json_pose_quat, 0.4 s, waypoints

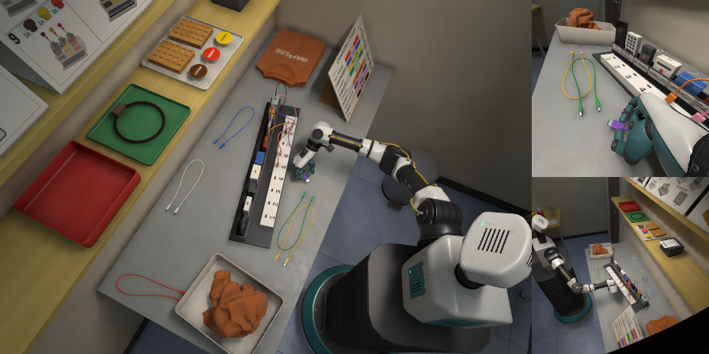R 380 -472 19, -24 38 -89, 85 53 0, 4, tips 18 33 107, 18 59 108, 6 44 66, -10 42 59, -21 41 53. Base. Camera 495 220 1352, 4 -45 -89, -99 -12 2
{"arm": {"position": [0.380, -0.472, 0.019], "rotation": [0.204, -0.473, -0.849, -0.112], "gripper": 0.004, "thumb": [0.018, 0.033, 0.107], "index": [0.018, 0.059, 0.108], "middle": [0.006, 0.044, 0.066], "ring": [-0.010, 0.042, 0.059], "little": [-0.021, 0.041, 0.053]}, "base": [0.000, 0.000, 0.000]}

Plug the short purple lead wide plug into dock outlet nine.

{"arm": {"position": [0.380, -0.472, 0.039], "rotation": [0.166, -0.417, -0.886, -0.114], "gripper": 0.000, "thumb": [0.019, 0.037, 0.105], "index": [0.019, 0.054, 0.105], "ring": [-0.011, 0.041, 0.059], "little": [-0.021, 0.041, 0.054]}}
